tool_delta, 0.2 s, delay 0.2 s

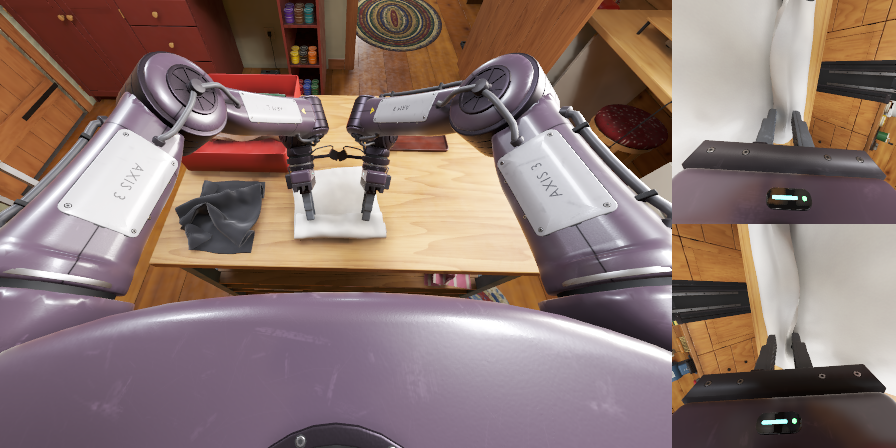R 80 568 325, -14 72 -68, 0 69 72, 22. L -68 567 327, 15 71 -68, 0 -69 -72, 22. Base. Head 0 63. Camera 603, 0 89 46, 100 0 0

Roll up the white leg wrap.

R501505494496500499500 L501496494504500501500 B500500500
